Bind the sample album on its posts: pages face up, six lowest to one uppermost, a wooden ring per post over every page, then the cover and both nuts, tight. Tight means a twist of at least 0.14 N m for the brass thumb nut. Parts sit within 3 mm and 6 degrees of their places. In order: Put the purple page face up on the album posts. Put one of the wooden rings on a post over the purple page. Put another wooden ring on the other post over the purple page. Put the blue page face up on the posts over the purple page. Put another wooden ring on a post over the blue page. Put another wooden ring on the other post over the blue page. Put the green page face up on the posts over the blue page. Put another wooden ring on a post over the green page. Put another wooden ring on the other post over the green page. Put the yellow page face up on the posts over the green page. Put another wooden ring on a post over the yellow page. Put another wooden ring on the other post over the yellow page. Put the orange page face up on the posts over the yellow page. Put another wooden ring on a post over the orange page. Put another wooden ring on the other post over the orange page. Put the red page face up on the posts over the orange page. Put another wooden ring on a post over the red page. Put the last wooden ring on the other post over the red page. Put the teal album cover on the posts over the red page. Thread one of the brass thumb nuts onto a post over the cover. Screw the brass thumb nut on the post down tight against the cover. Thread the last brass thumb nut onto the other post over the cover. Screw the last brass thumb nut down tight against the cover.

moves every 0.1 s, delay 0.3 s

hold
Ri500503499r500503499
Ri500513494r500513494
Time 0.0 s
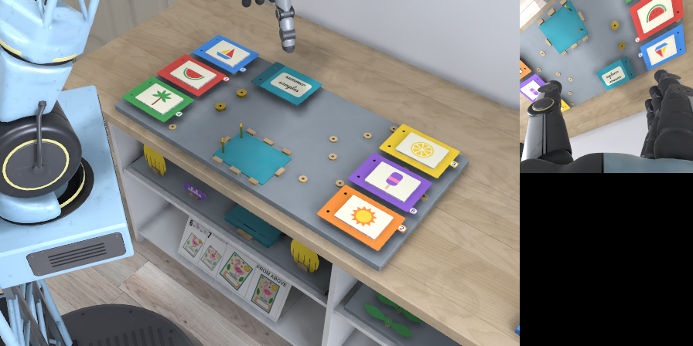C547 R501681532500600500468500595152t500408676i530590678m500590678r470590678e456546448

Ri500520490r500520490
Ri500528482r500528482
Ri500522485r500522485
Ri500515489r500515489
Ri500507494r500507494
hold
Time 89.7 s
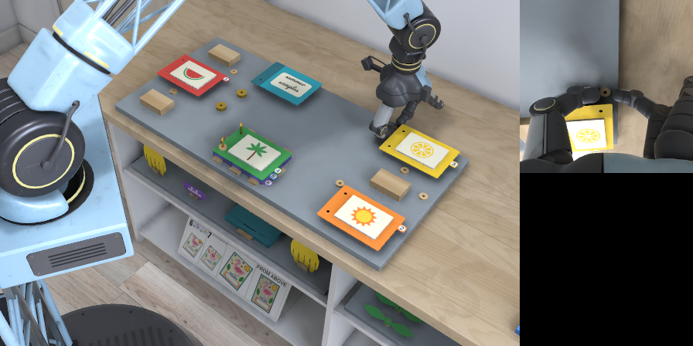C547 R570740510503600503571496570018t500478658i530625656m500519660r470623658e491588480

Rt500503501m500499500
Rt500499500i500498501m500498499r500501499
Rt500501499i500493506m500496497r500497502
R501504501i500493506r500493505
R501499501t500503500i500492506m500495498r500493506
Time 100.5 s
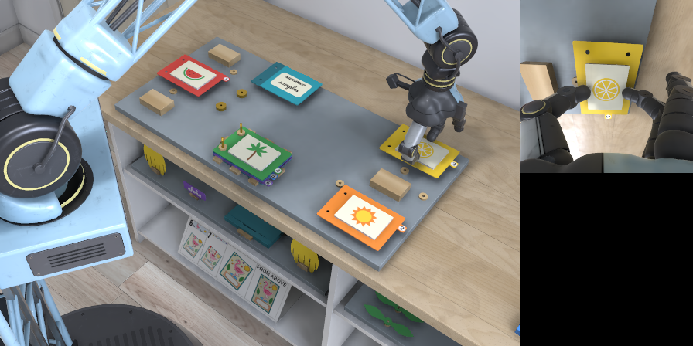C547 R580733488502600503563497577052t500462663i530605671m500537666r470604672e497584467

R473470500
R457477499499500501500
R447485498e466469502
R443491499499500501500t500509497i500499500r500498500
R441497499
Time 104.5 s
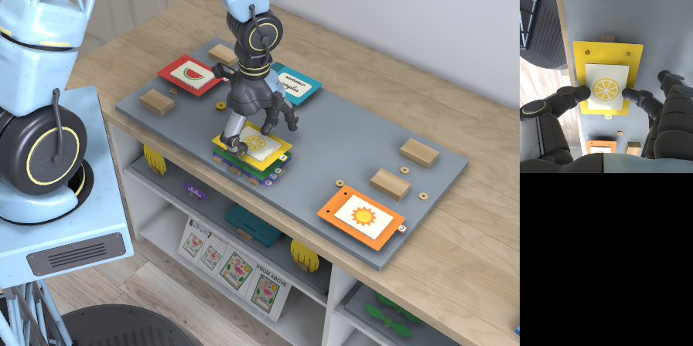C547 R491727488499600499563502577052t500462663i530595676m500537666r470594677e452552468

R500508500
R499503500
R500501500
hold
hold
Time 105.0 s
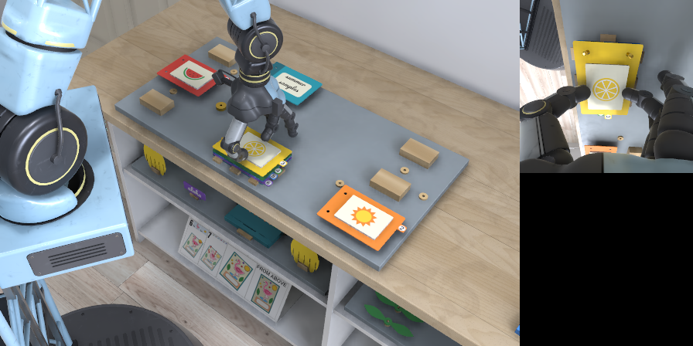C547 R491732488499600499563502577052t500462663i530595676m500537666r470594677e455554470

Rt500505498m500493498
R500499500t500501500m500499500
R500497500t500499501m500500501
R500496500t500499502m500501502
R500497500m500502503
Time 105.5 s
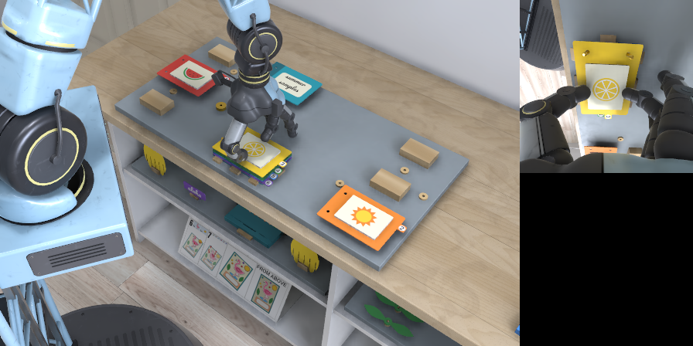C547 R491732488499600499563502577052t500462663i530595676m500537666r470594677e455555470

Rt500496505i500512494m500504504r500513494
Rt500496505i500517491r500519489
Ri500517490m500502502r500523486
R500499500t500502498i500521485m500499497r500520485
R502495500500498500500t500507491m500495491
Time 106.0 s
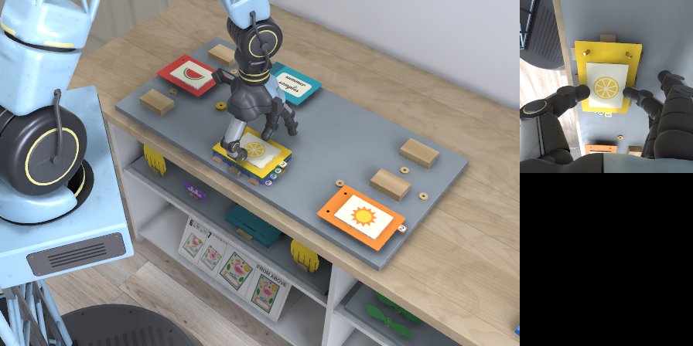C547 R491731488499600499563502577056t500460665i530597675m500539669r470597676e454554470

R507490499500496500500t500511489m500492490
R518490497500490500500t500510491m500490492
R530493495501483500500m500490496
R542497494501477500500m500490499
R550498493501473500500t500502500m500495500
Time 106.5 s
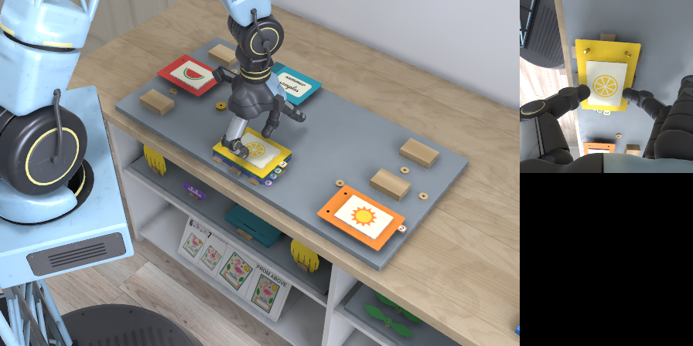C547 R492729488499600499561502579050t500463663i530624658m500536663r470620661e454553468

R554499492502471500500t500502501m500495500
R555500491502471500500t500503501m500495500e535512480
R555501491502471500500t500506501m500496500
R555501493502470500500
R556501492502470500500
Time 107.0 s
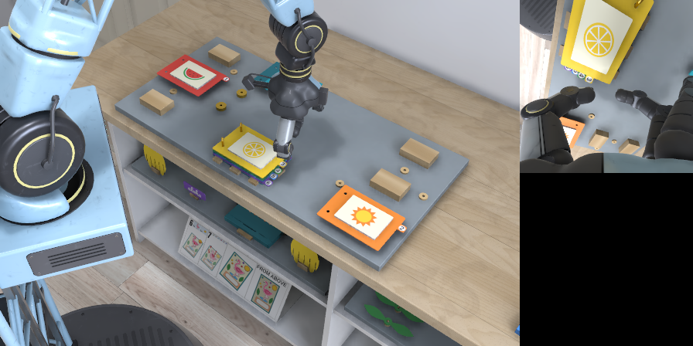C547 R514727486499600500524500597031t500470657i530625657m500525660r470620661e467555460

R556500491502470500500t500499500m500499500
R555501492502470500500t500500499i500498502m500496498r500503497
R555502492502470500500t500499500i500500499m500500501r500505496
R552506492502472500500i500500499m500501500
R546509493502475501500t500503499i500499501m500497499r500504497e530526485
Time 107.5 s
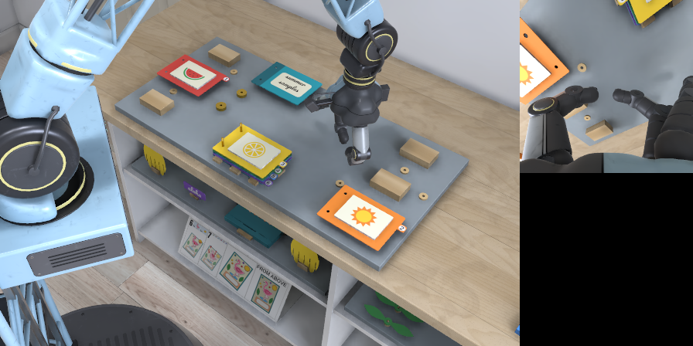C547 R542727482497600502471497596022t500475658i530625657m500521660r470620661e485564449

R535515495501479500500t500503500i500501499m500501500r500504496e526526491
R525519497501482500500r500502498e522523493
R513519498501488500500t500501501e516518496
R505516499e510512499
R500510500500499499500
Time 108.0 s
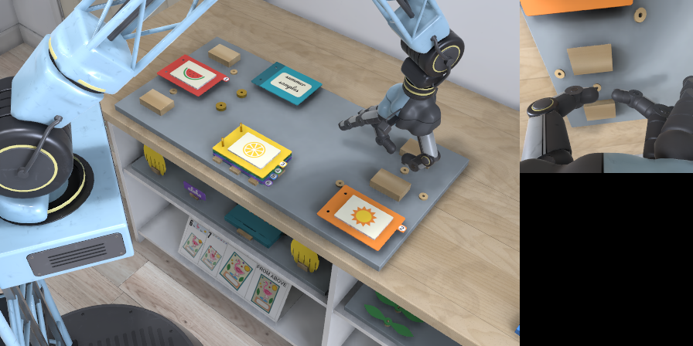C547 R567731479494600503430494572019t500476657i530624657m500518659r470623659e502576440

hold
hold
hold
hold
R500503500
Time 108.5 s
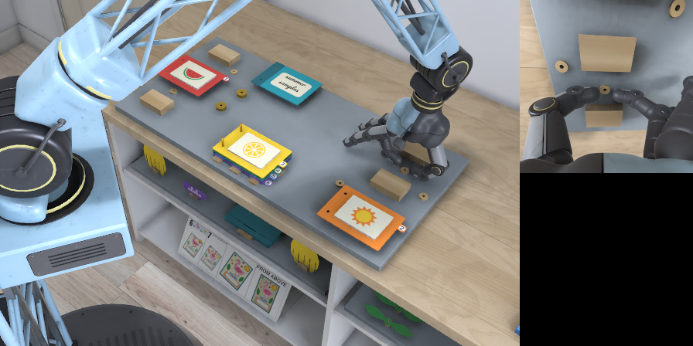C547 R570738479494600502423494563020t500477658i530624657m500520660r470625657e507582439

R500506500t500502500m500499500
R500507500t500505500m500495500
R500505500t500505500
R500503500t500504500m500495500
R499504500t500503500m500495500
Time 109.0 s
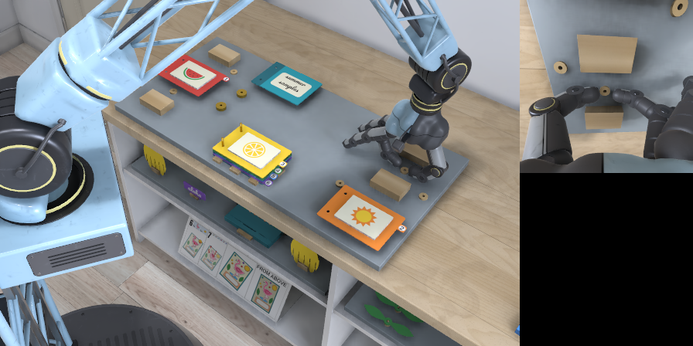C547 R570739479494600502423494563019t500478658i530624657m500520660r470625657e507583439

Rt500503500m500495500
Rt500498501m500499500
Rt500500499i500498502m500497498r500497503
Rt500501499i500495504m500496497r500493506
R499503501t500503499i500493506m500495497r500493506
R499499501t500503500i500492506r500492506
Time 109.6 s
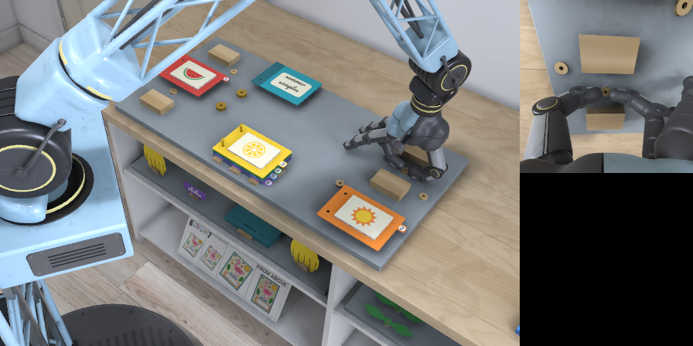C547 R571739478494600502423494564010t500481658i530624657m500514661r470625657e507583439

R499494501i500492506r500492506
R498484501i500492506m500496498r500492506
R497473501i500493505r500492505
R489465502t500504498i500493505r500494504
R478462504i500492505m500495498r500495503
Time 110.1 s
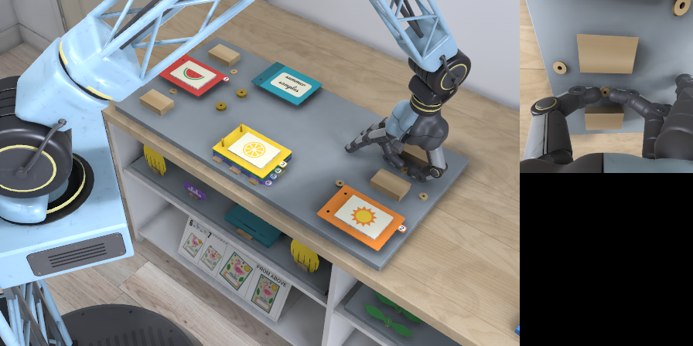C547 R570739479494600502423494563010t500480658i530616664m500514660r470615665e507583439

R464466507i500492505r500495503
R453474509i500493504
R446486510
R444494510
R444498509r500498501
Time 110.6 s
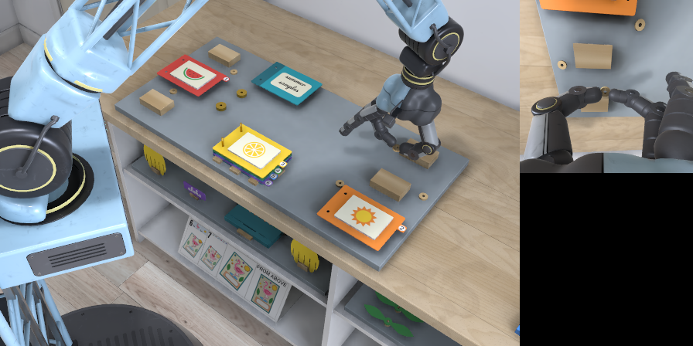C547 R562723480495600503423494563010t500481658i530604671m500514660r470606671e496570437

R443499510
R443499510e473483510
R443499510
R443499510
R443499510
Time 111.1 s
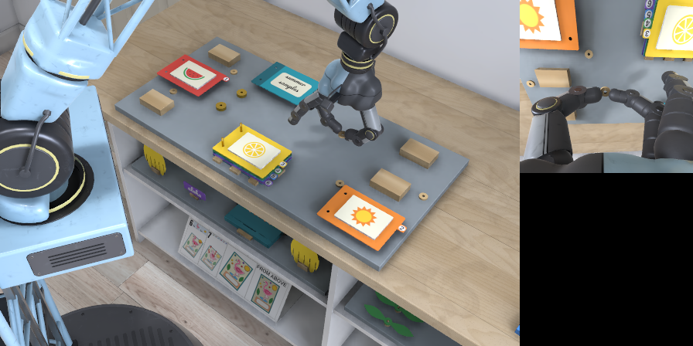C547 R534719485495600503423494564010t500481658i530600674m500514660r470602673e481558439

R443500510
R444500510
R446500509
R449500509
R455502507
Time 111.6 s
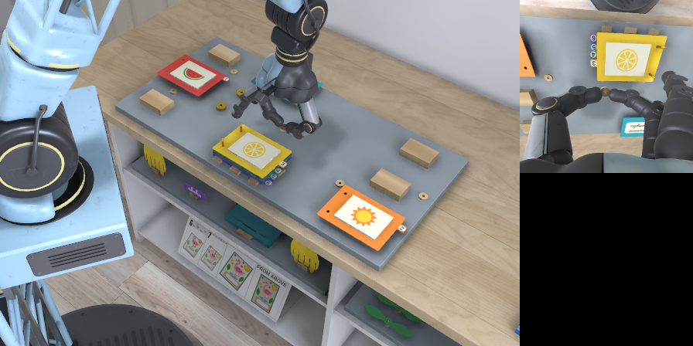C547 R504718489495600503423494563010t500481658i530600674m500514660r470602673e467550444

R463503506
R474507504
R485510503
R493509501
hold
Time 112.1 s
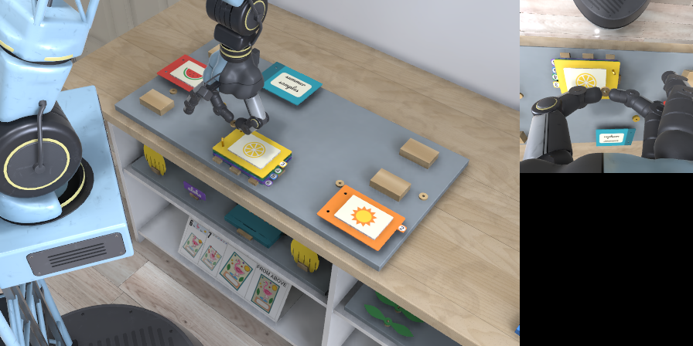C547 R479719493495600502423494563010t500481658i530600674m500514660r470602673e456546448

hold
hold
R499504498
R497507496
R498509497
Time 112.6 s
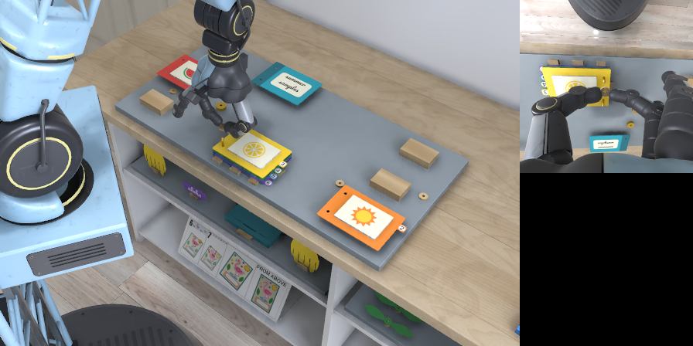C547 R475722494494600502423494563010t500481658i530600674m500514660r470602673e457547451

R499509499
R500509499
R500507499
R500505500
R500505500
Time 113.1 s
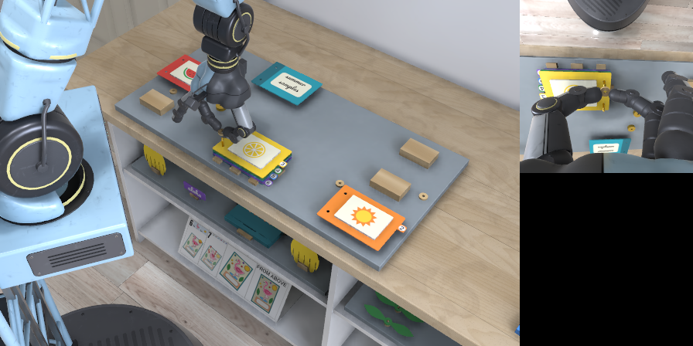C547 R474725493494600502423494563010t500481658i530600674m500514660r470602673e459549453

R500506500
R500506499
R500504500
hold
R500500500
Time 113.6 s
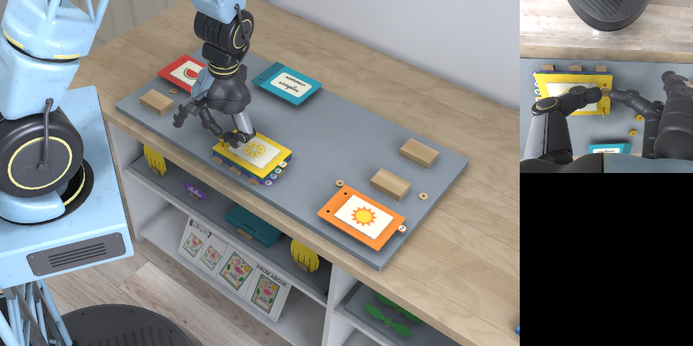C547 R474729493494600502423494563010t500481658i530600674m500514660r470602673e461551455

hold
hold
R500505500
R500510500
R500509499
hold
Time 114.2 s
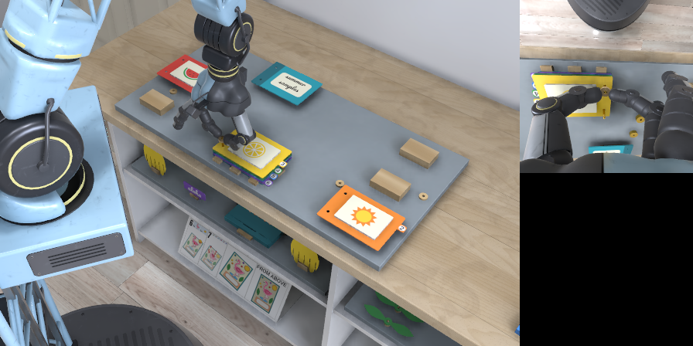C547 R474730493494600503423494563010t500481658i530600674m500514660r470602673e462551456

R499500500
hold
R500500500t500503499m500497499r500499500
Rt500501500m500499500
R500499500t500499500m500501500r500501500
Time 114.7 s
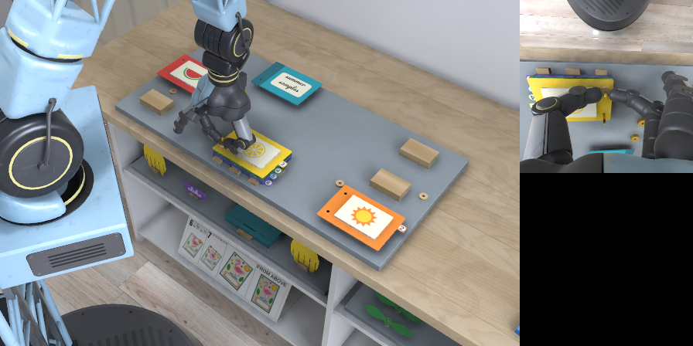C547 R474733492494600503423494563010t500481658i530600674m500514660r470602673e464553458

R500499500r500501500
Rt500498500m500501500
Rt500496500i500510494m500505500r500509494
Ri500516490m500506500r500514491
Rt500498500i500516490r500515490
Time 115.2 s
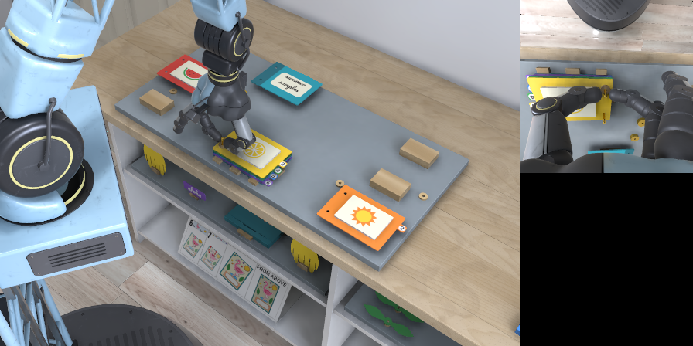C547 R474733492494600502423494563011t500480658i530600674m500515660r470602673e464553458

Ri500514490r500514490
R500498500i500510492r500509492
R500492500r500506494
R502486499500502500500r500504497
R511482496500508500500i500502498e488489487
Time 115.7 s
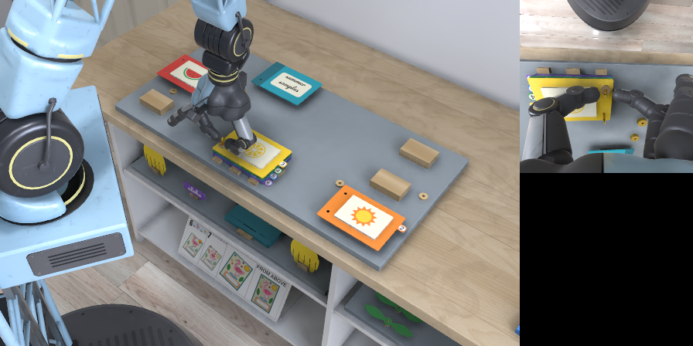C547 R474732492494600502423494563020t500477658i530619662m500521660r470620662e464553458

R522483492500517500500e491490485
R537488486500527500500
R547494481499534499500
R553498478499538499500
R553500479499538499500
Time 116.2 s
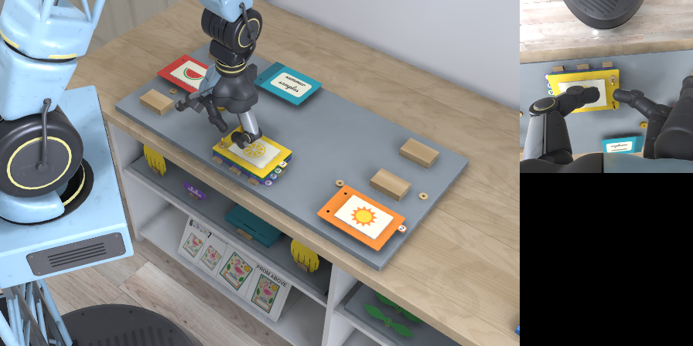C547 R480725490495600504434494575020t500477658i530624657m500521660r470625657e460549453

R553501478499538499500
R553501478499538499500
R552501478499538499500
R552502479499538499500
R549508480499537499500
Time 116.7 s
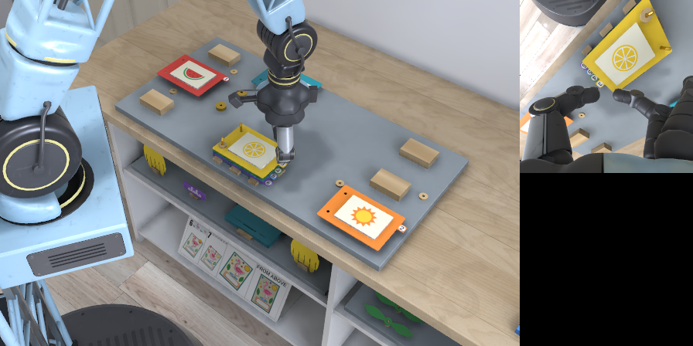C547 R508725480498600505495495600020t500477658i530624657m500521660r470625657e466551449

R544513482499534498500
R532519486499529499500
R521523491500523499500e519519515
R510523496500514499500e516516513
R503518498500507499500e511512508
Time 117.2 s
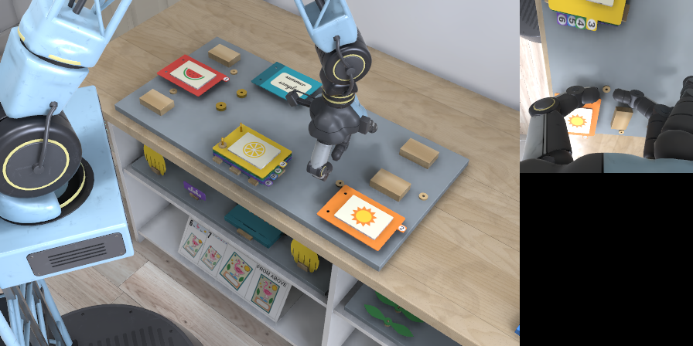C547 R533728470502600503557496582020t500477658i530625657m500521660r470625657e475557452

R500510499e505505503
R499504500500500499500e501502501
Re500499500
hold
hold
